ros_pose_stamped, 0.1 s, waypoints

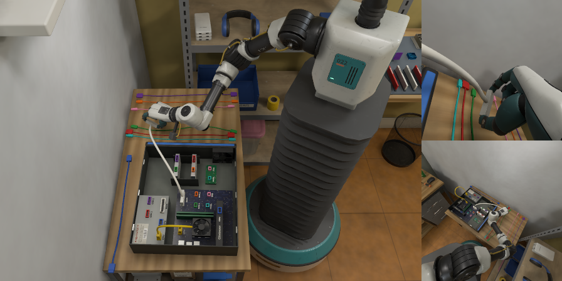R 254 -636 81, -4 -46 -89, 15 -88 45, 29, tips 15 17 124, 17 77 126, 6 45 63, -10 42 56, -22 41 51. Base. Camera 946 29 1215, -52 -29 -81, -49 87 0
pose: {position: {x: 0.2539, y: -0.6355, z: 0.0808}, orientation: {x: 0.968, y: 0.069, z: -0.038, w: 0.236}}
gripper: {position: 0.0292}
thumb: {thumb_x: 0.0147, thumb_y: 0.0169, thumb_z: 0.1242}
index: {index_x: 0.0169, index_y: 0.0772, index_z: 0.1256}
middle: {middle_x: 0.0065, middle_y: 0.0449, middle_z: 0.0628}
ring: {ring_x: -0.0103, ring_y: 0.0417, ring_z: 0.0564}
little: {little_x: -0.0216, little_y: 0.0414, little_z: 0.0513}
base: {forward: 0.0000, left: 0.0000, turn_left: 0.000}

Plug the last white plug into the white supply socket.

pose: {position: {x: 0.2724, y: -0.6381, z: 0.1012}, orientation: {x: 0.980, y: 0.117, z: -0.112, w: 0.119}}
gripper: {position: 0.0144}
thumb: {thumb_x: 0.0179, thumb_y: 0.0488, thumb_z: 0.1152}
index: {index_x: 0.0194, index_y: 0.0436, index_z: 0.1153}
middle: {middle_x: 0.0065, middle_y: 0.0447, middle_z: 0.0629}
ring: {ring_x: -0.0103, ring_y: 0.0437, ring_z: 0.0554}
little: {little_x: -0.0210, little_y: 0.0407, little_z: 0.0514}
base: {forward: -0.0002, left: -0.0004, turn_left: 0.000}
